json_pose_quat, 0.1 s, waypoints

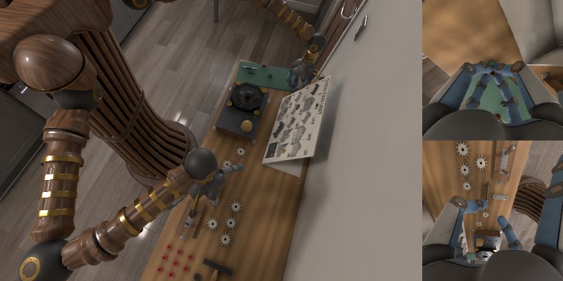R 494 -381 1136, 0 0 -100, -67 75 0, 40, tips 0 -30 179, 144 0 159, 0 30 179, -146 0 157. L 846 335 918, 1 -8 -100, 7 -99 8, 15, tips 0 16 179, 14 0 178, 0 -18 179, -15 0 178. Base. Camera 564 -538 1938, -10 39 -91, 98 22 -2
{"right": {"position": [0.494, -0.381, 1.136], "rotation": [0.000, 0.356, -0.934, -0.001], "gripper": 0.040, "thumb": [0.000, -0.030, 0.179], "index": [0.144, 0.000, 0.159], "middle": [0.000, 0.030, 0.179], "ring": [-0.146, 0.000, 0.157]}, "left": {"position": [0.846, 0.335, 0.918], "rotation": [0.041, 0.999, 0.036, 0.002], "gripper": 0.015, "thumb": [0.000, 0.016, 0.179], "index": [0.014, 0.000, 0.178], "middle": [0.000, -0.018, 0.179], "ring": [-0.015, 0.000, 0.178]}, "base": [0.000, 0.000, 0.000]}

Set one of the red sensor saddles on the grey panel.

{"right": {"rotation": [-0.001, 0.356, -0.935, 0.001], "index": [0.146, 0.000, 0.158], "middle": [0.000, 0.029, 0.178]}, "left": {"position": [0.846, 0.335, 1.018], "gripper": 0.000, "thumb": [0.000, 0.006, 0.174], "index": [0.000, 0.000, 0.170], "middle": [0.000, -0.003, 0.171], "ring": [-0.002, 0.000, 0.170]}}
